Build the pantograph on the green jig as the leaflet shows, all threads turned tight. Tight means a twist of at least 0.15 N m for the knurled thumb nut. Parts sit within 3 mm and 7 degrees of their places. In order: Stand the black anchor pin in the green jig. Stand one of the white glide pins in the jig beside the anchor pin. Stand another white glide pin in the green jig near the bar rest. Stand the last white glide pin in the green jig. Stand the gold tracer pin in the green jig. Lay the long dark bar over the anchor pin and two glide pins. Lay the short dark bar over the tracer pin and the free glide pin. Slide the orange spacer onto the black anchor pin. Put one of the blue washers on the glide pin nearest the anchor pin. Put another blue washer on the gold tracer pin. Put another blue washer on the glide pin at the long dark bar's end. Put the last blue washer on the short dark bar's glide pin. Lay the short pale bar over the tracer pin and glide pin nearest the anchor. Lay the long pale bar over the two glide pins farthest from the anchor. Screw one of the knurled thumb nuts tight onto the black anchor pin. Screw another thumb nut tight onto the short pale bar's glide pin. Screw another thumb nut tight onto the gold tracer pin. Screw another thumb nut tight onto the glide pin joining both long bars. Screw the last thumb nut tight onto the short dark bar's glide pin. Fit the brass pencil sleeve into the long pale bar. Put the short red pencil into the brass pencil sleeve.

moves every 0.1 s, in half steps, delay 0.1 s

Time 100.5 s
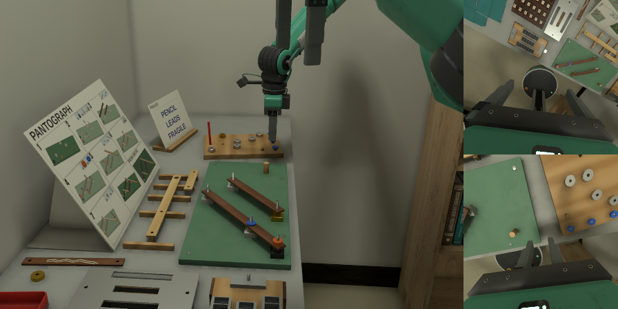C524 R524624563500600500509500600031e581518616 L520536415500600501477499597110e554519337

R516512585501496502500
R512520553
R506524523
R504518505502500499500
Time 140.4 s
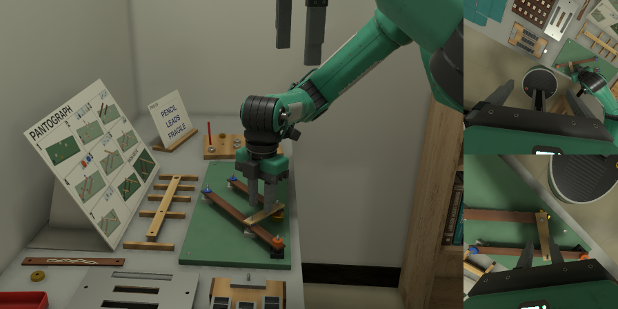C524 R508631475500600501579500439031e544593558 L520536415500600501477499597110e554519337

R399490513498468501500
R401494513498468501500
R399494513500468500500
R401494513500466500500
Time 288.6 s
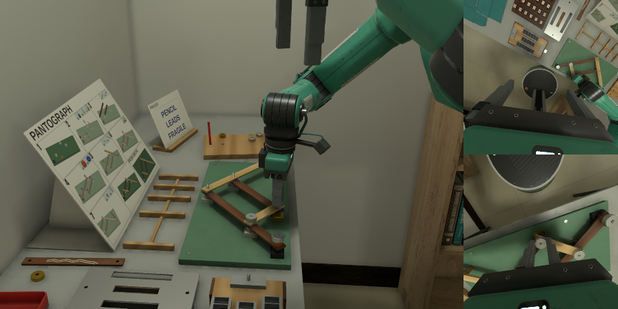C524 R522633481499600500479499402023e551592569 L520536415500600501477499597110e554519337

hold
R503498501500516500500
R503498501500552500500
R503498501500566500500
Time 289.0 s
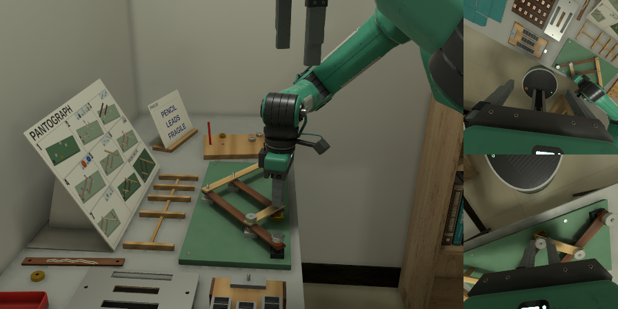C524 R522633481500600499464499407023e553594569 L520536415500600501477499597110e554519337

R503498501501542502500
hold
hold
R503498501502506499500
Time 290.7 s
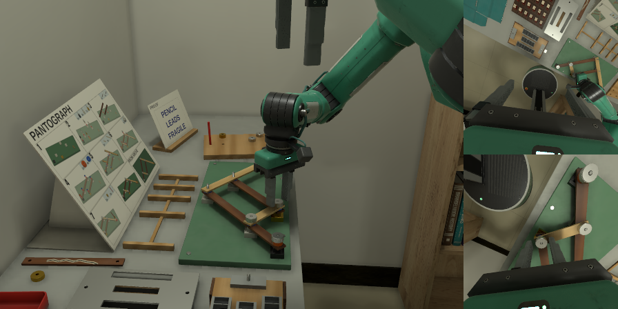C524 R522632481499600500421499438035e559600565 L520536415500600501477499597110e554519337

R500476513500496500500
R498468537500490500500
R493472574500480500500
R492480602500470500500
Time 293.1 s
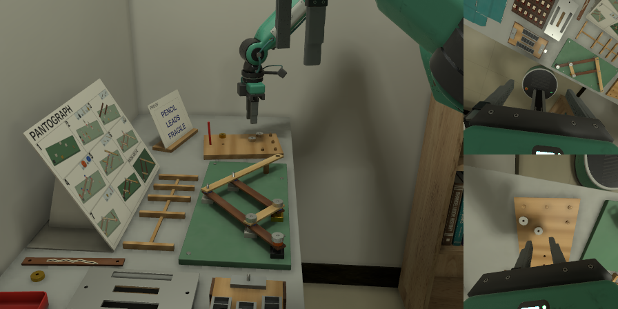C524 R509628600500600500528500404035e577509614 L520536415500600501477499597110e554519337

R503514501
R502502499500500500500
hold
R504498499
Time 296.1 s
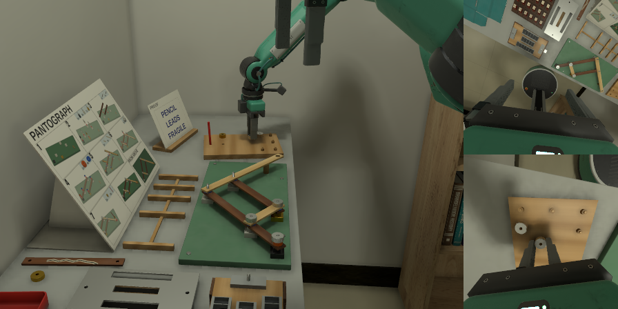C524 R509638599500600500529500404023e577519615 L520536416500600500477500597110e554519337

R485428442500484500500
R479444420500478500500
R476464405500474500500
R474480397500470500500
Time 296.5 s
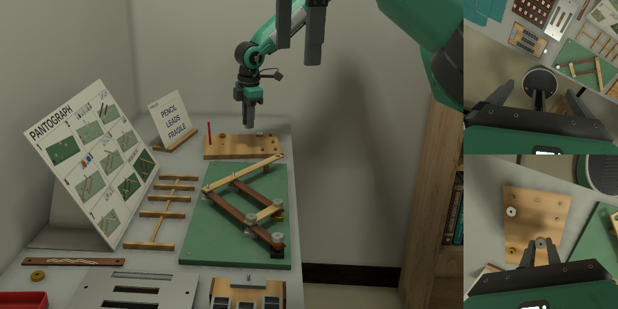C524 R506626587500600500541500409023e577515615 L520536415500600501477499597110e554519337

R471490396500470500500
R471494396500470500500
R473494395500472500500
R472494393500470500500
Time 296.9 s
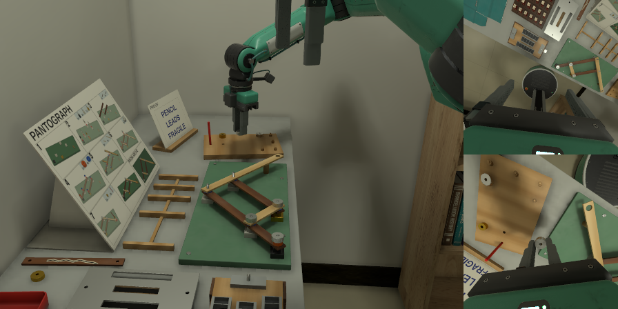C524 R499624565500600501560501420023e575536614 L520536416500600500477500597110e554519337

R470494394500470500500
R470494394499470498500
R471494396499470498500
R473494395500470500500
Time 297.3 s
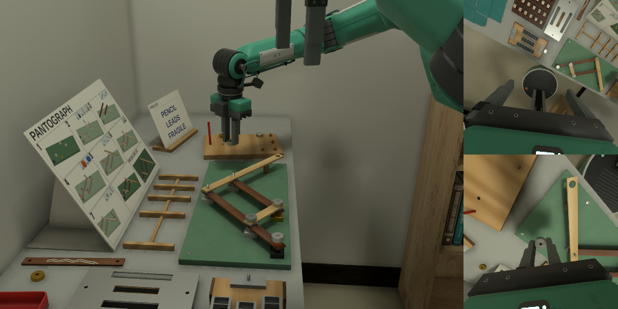C524 R493623543500600500576500435023e567559605 L520536415500600500477499597110e554519337

R473494395500470500500
R471494396498470501500
R471496396498472501500
R472498398500472500500
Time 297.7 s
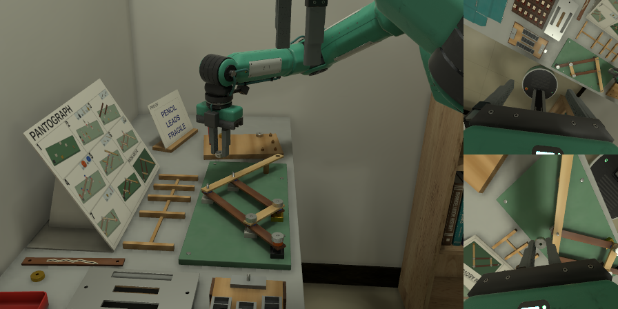C524 R486622519500600500589500455023e551574587 L520536415500600500477499597110e554519337

R474502403500472500500
R479506419500476500500
R486514441499484503500
R494520468499492503500
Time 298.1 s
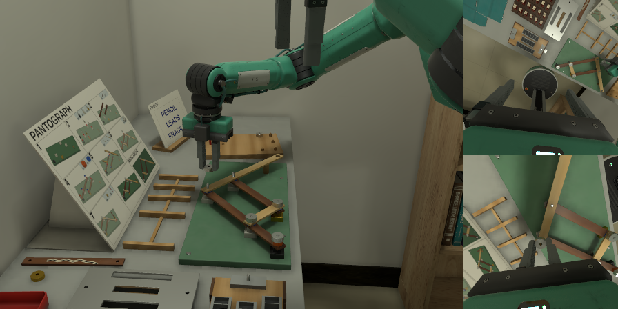C524 R481623503500600500595500470023e542578575 L520536415500600501477499597110e554519337

R499522490500496500500
R502514499
hold
hold
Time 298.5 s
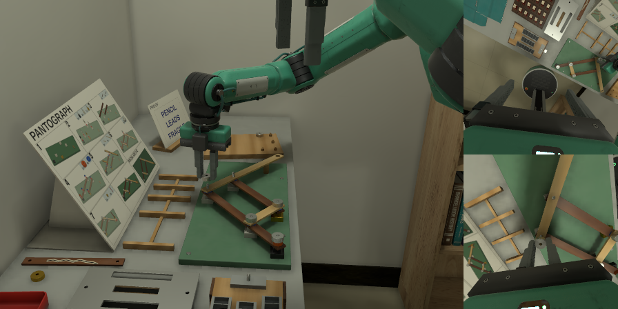C524 R481627501500600500596500473023e541580572 L520536415500600501477499597110e554519337

R502498499
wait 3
R502500499
R502504499
R502506499
R503506501
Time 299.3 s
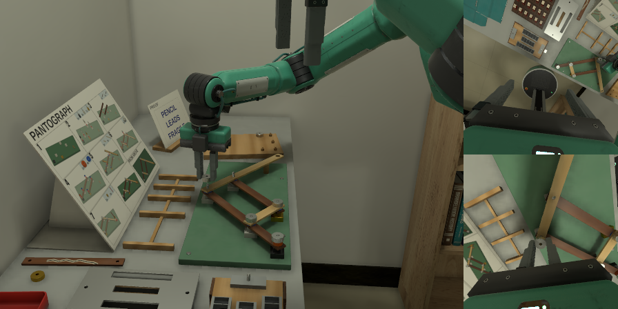C524 R481628501500600500596500473023e541580572 L520536415500600501477499597110e554519337

R502508499
R502508499
R502508499
R502506499
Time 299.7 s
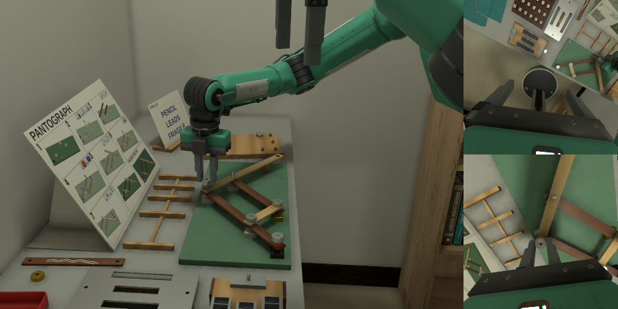C524 R481630501500600500596500473023e542581572 L520536415500600501477499597110e554519337

R502498499
hold
R502498499
hold
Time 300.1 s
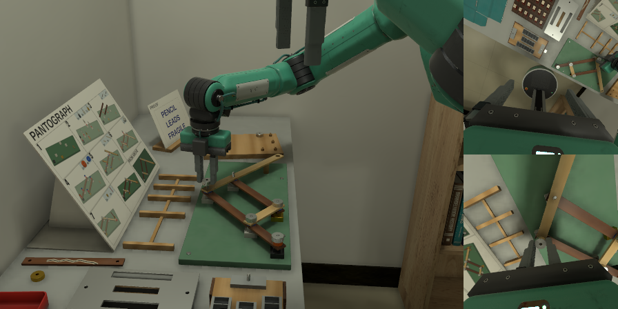C524 R480630501500600500596500473023e542581572 L520536415500600501477499597110e554519337

hold
hold
R499498498
R499500498
R501500496
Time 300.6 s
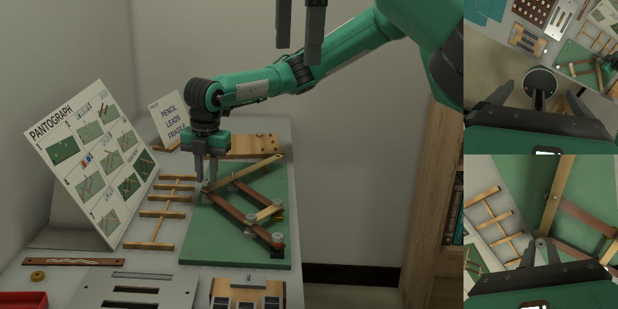C524 R480630501500600500596500473023e541581572 L520536415500600501477499597110e554519337

hold
R505500496
R508500497
R507500502
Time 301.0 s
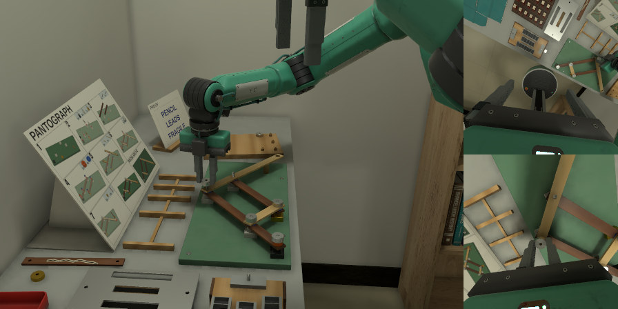C524 R480630500500600500596500473023e541581571 L520536415500600501477499597110e554519337

R506500504
R504500505
R499500504
R497500503
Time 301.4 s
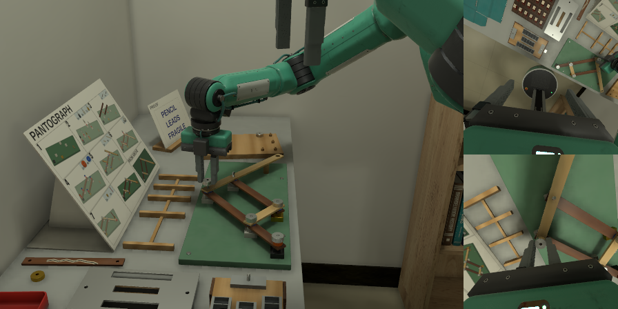C524 R481630501500600500596500473023e542581572 L520536415500600501477499597110e554519337

R496498499
R497498497
R498500494
R500500494
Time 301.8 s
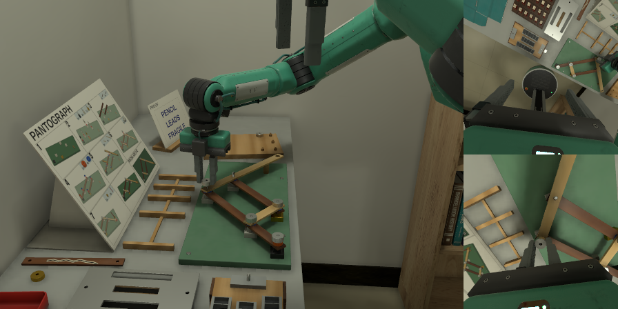C524 R480630501500600500596500473023e541581572 L520536415500600501477499597110e554519337

R504500492
R506500494
R509500497
R509498501
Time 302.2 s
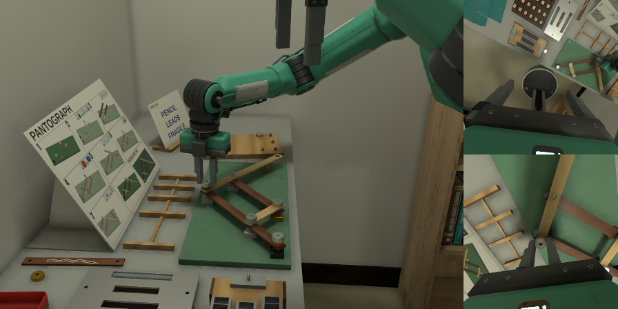C524 R481631500500600501596500472023e541581571 L520536415500600501477499597110e554519337

R506498506
R503500508
R498500507
R495500504
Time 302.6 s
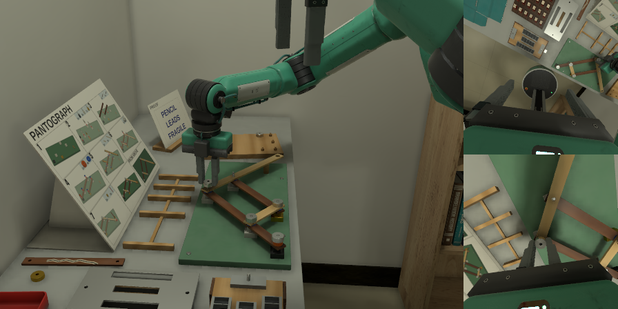C524 R481631501500600500596500473023e542581573 L520536415500600501477499597110e554519337

R492500501
R492500496
R496502493
R499500492
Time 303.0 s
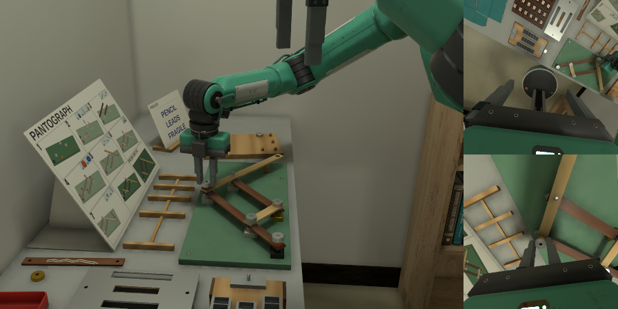C524 R480631501501600500596499473023e541581571 L521536415500600501477499597110e554519337

R503498490
R506498494
R509498497
R511500501
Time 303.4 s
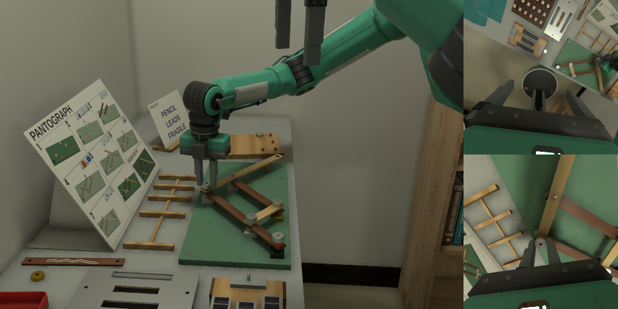C524 R480632500500600501596500472023e541581571 L520536415500600501477499597110e554519337

R510500505
R505500503
R498500501
R497500499
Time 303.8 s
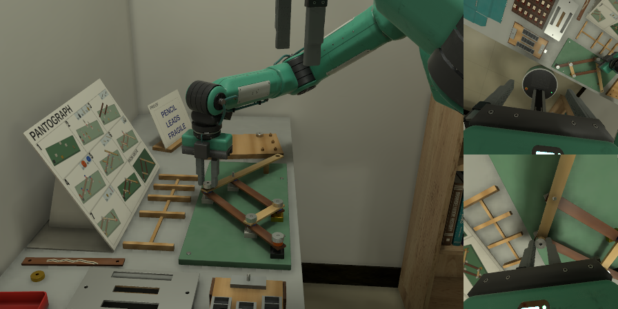C524 R481632501499600500596501473023e542581572 L520536415500600501477499597110e554519337

hold
hold
R499500498501518502500
R499500498501554502500
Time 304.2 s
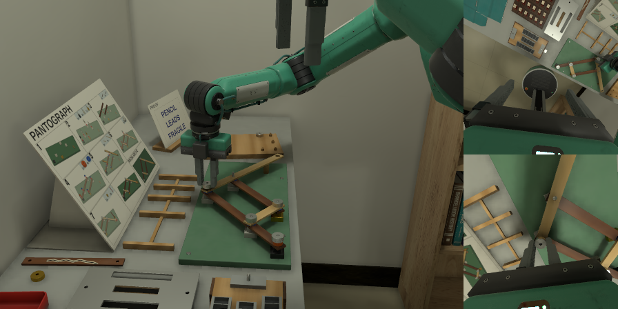C524 R481632501500600500596500473023e542581572 L520536415500600501477499597110e554519337

R501500497501582502500
R502500499501596502500
R502500499499598503500
R502502499499596503500
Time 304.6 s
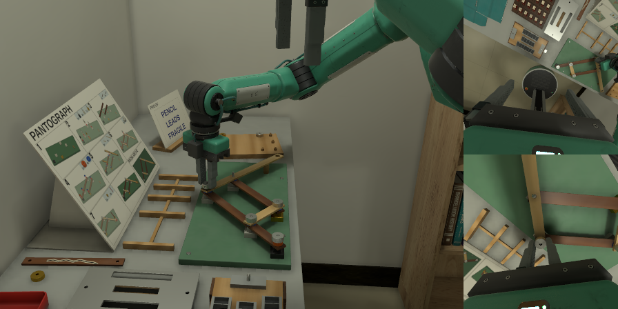C524 R481632501501600500565500424023e544586569 L520536415500600501477499597110e554519337

R501502497501596502500
R501502497501596502500
R501502497501596502500
R501502497501598502500
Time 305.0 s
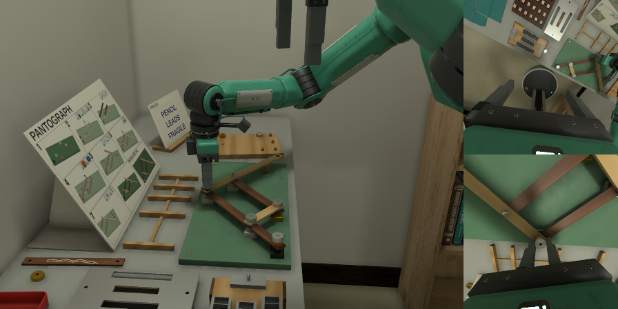C524 R481632501500600500501500400023e547592565 L520536415500600501477499597110e554519337

R501502497501596502500
R501502497501596502500
R501502497499596503500
R501502497499596503500
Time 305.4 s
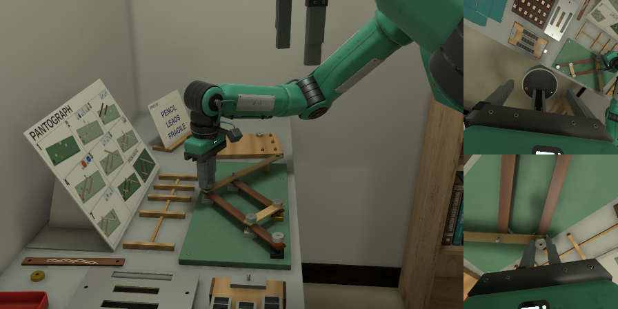C524 R481632501500600501444501417023e550596561 L520536415500600501477499597110e554519337

R501502497499598503500
R501502497501598502500
R501502497501596502500
R501502497501596502500
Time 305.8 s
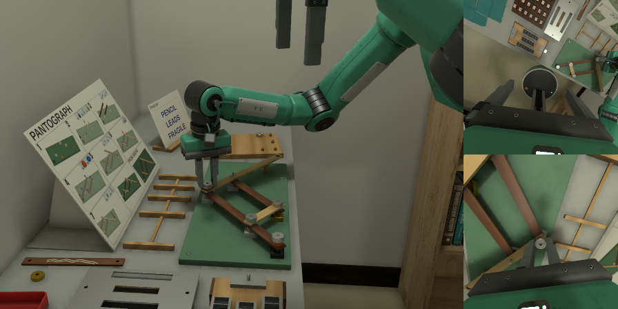C524 R480632501500600501402500481023e554604552 L520536415500600501477499597110e554519337

R501502497499596503500
R501502497499596503500
R501502497501596502500
R501502497501594502500
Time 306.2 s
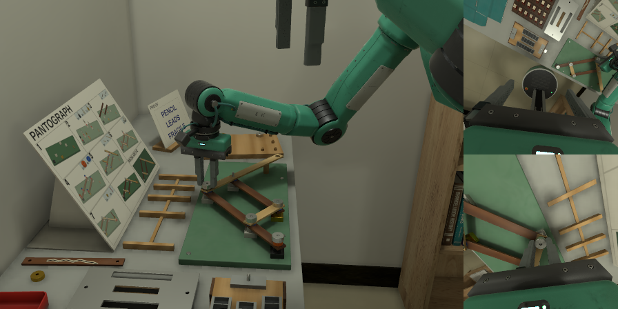C524 R480632501500600500408500540023e557608544 L520536415500600501477499597110e554519337

R501502497501566502500
hold
R501502497498506501500
hold
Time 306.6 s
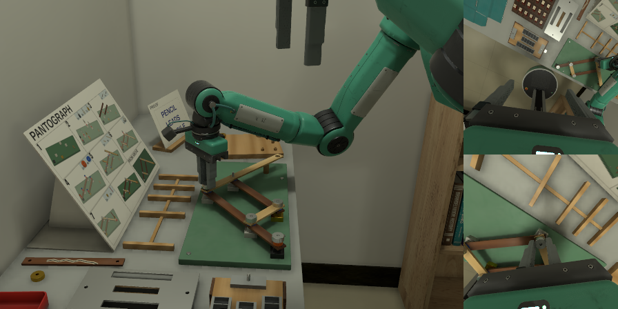C524 R480632501500600501436499577023e560612537 L520536415500600501477499597110e554519337

R501502497498498501510
R501502497499468498508
R502500499499430498500
R501498502500406500500
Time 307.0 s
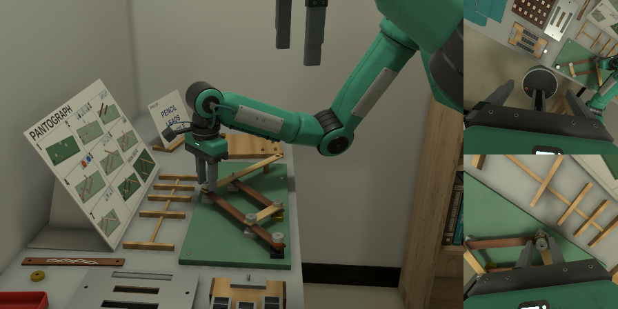C524 R480632500501600501425500566031e558610541 L520536415500600501477499597110e554519337

R501498502498402501500
R503498501499402498500
R502496499499402498500
R500498500499400498500
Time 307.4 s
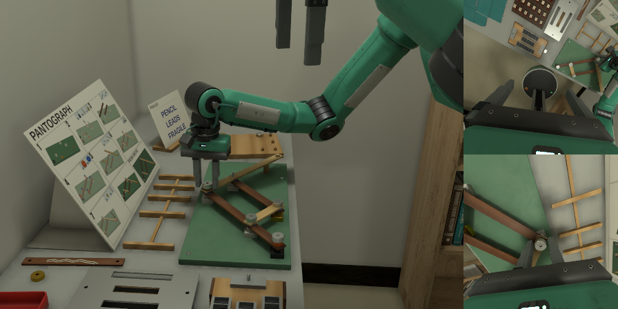C524 R480633500500600501401500510031e555605550 L520536415500600501477499597110e554519337

R502498499497400499500
R502498499497402499500
R502496499500404500500
R500496500500402500500
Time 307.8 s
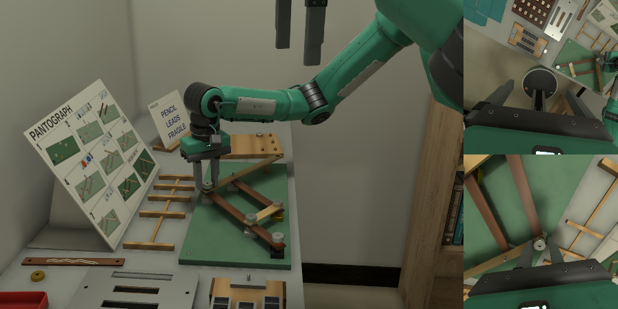C524 R480633500500600500424500435031e549595562 L520536415500600501477499597110e554519337

R502498499499402498500
R503498501499402498500
R503498501499402498500
R502498499500402500500
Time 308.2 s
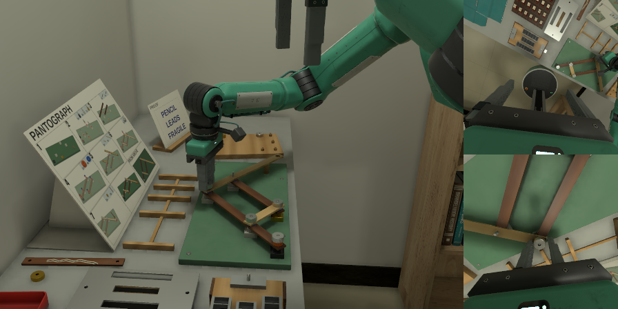C524 R480633500500600501476501403031e546590566 L520536415500600501477499597110e554519337

R502498499498402501500
R502496499497402499500
R502498499499400498500
R500498500500402500500
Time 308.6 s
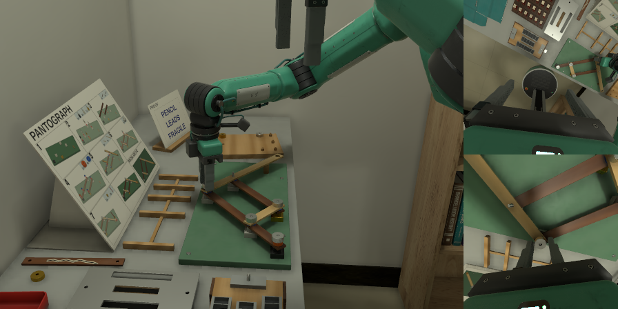C524 R480633500500600500545500411031e543583571 L520536415500600501477499597110e554519337

R502498499500402500500
R502496499499402498500
R501496497499400498500
R502498499500400500500
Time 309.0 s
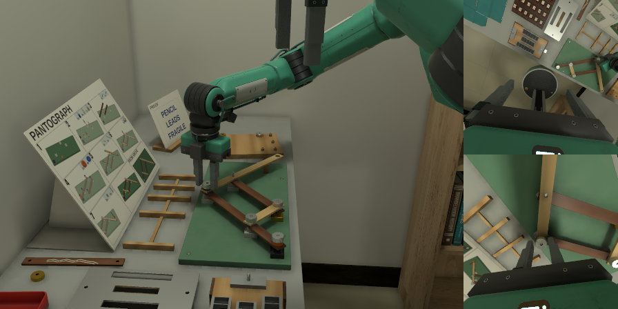C524 R480633500500600500596500471031e539576574 L520536415500600501477499597110e554519337

R502498499500402500500
R502498499500402500500
R502498499499402498500
R503498501501400497500
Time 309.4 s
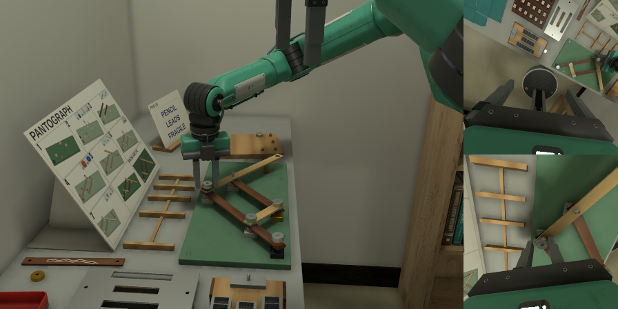C524 R480633500500600500591500541031e537571576 L520536415500600501477499597110e554519337

R502498499500400500500
R502498499500402500500
R502496499500402500500
R502498499499400498500
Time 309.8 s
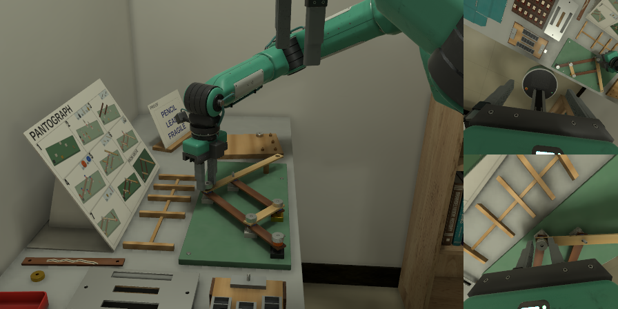C524 R480633501500600500550500586031e535568576 L520536415500600501477499597110e554519337

R502498499499400498500
R502498499500404500500
R504498499500434500500
R504498499502472499500
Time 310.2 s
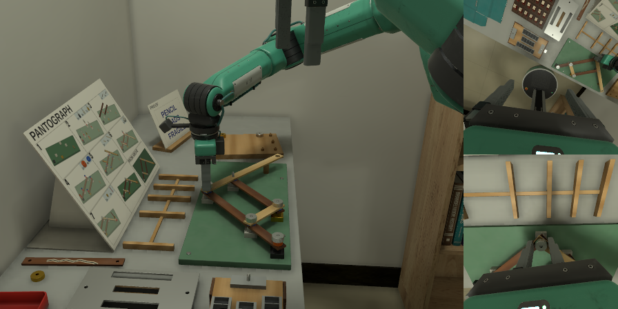C524 R480633501500600500481500598031e533564577 L520536415500600501477499597110e554519337

hold
hold
R502496499500502500485
R502496499500532500500
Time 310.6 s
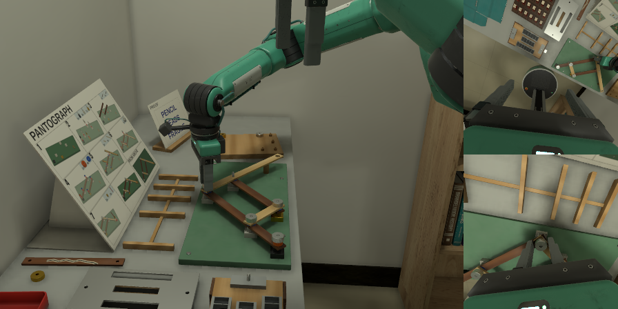C524 R480633501500600501469499595031e533563577 L520536415500600501477499597110e554519337

R502498499501570502500
R502498499499594503500
R502498499499600503493
R501498497500598500500
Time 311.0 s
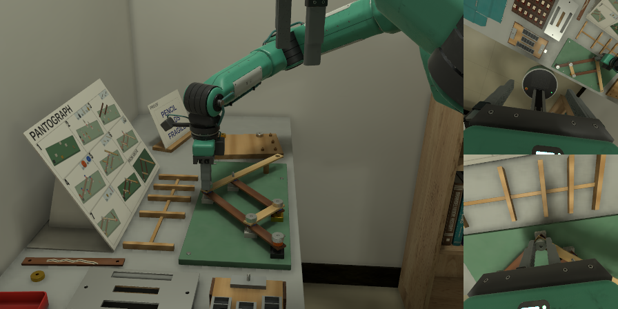C524 R480633501500600500519500598022e534566577 L520536415500600501477499597110e554519337

R503498497500598500500
R503496497499598503500
R503496495499598503500
R501496496499600503500
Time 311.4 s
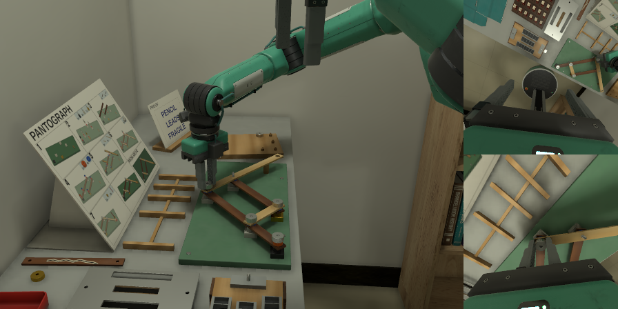C524 R480633501501600501573499569022e536568576 L520536415500600501477499597110e554519337

R501498496499600503500
R501498497499600503500
R501498497501598502500
R501496497501598502500
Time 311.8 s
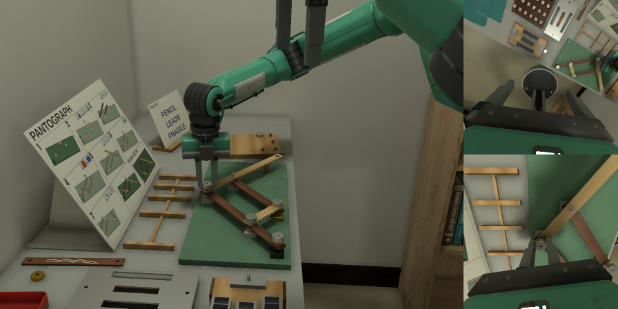C524 R481633501501600500600499504022e537572575 L520536415500600501477499597110e554519337

R501496496499600503500
R499496496499600504500
R499496498501598504500
R499496498501598502500
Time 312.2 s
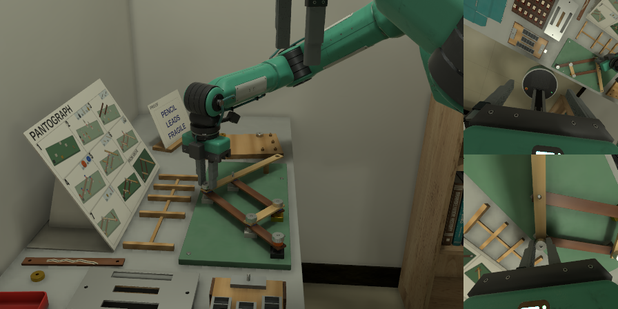C524 R481633501501600501578500437022e539577574 L520536415500600501477499597110e554519337

R499498498499598503500
R499498498499598503500
R499496498501600504500
R499496498501600502500
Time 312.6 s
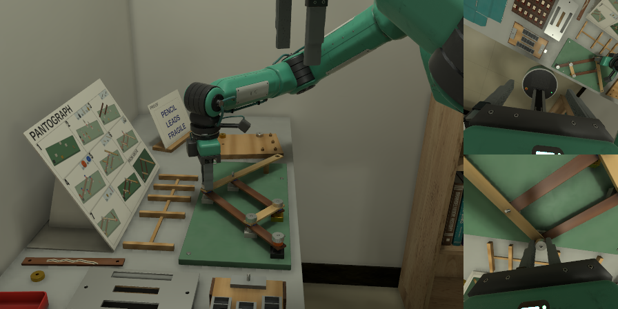C524 R481633501501600500509500400022e542583571 L520536415500600501477499597110e554519337

R499496498501598502500
R499496498499598503500
R500496500499598504500
R500496500501600504500
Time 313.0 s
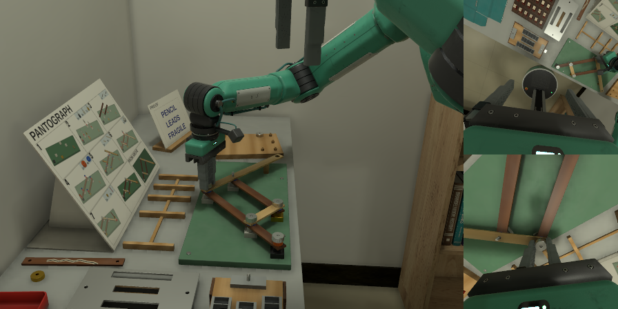C524 R481633501501600501449501414022e544587569 L520536415500600501477499597110e554519337

R500498500501598502500
R500498500501598502504
R500498500501598502500
R502496499501598502500
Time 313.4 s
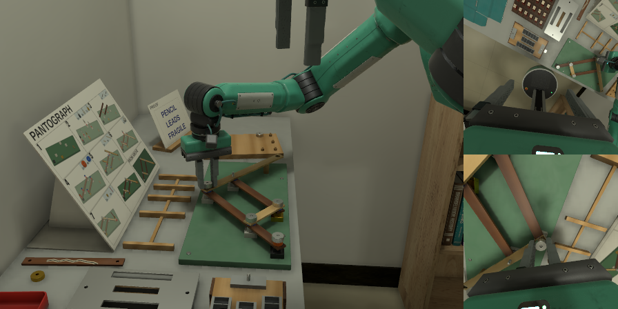C524 R481633501501600500405501469022e548593564 L520536415500600501477499597110e554519337

R502498499501600502500
R502498499501598502500
R502498499501598502500
R502496499501596502500
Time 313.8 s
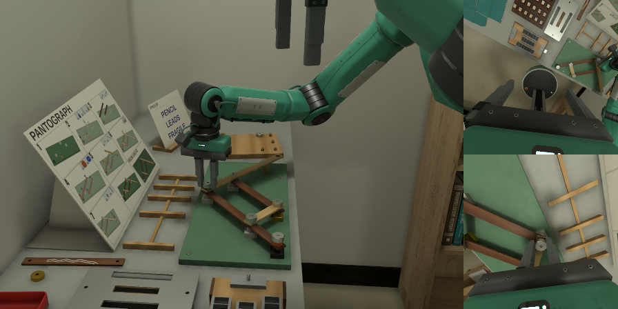C524 R481633501500600500408500539022e552600558 L520536415500600501477499597110e554519337

R504498499501568502500
hold
hold
hold
